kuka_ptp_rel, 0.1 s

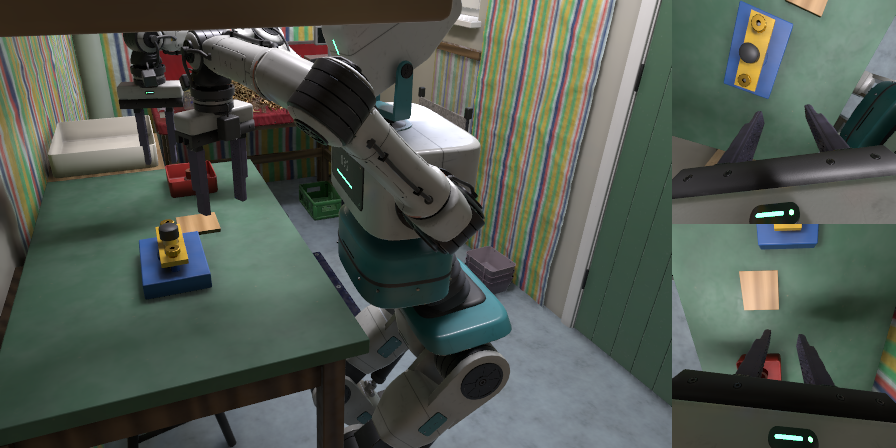R joints 137 37 -125 78 -55 95 126, 497 -276 148, 0 0 -100, 100 -9 0, 44. L joints 136 17 -104 90 134 -91 12, 386 37 168, 0 -1 -100, -83 -55 0, 70. Torso joints 214. Base. Camera 429 913 561, -25 -85 -46, -96 27 1

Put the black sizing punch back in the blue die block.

END
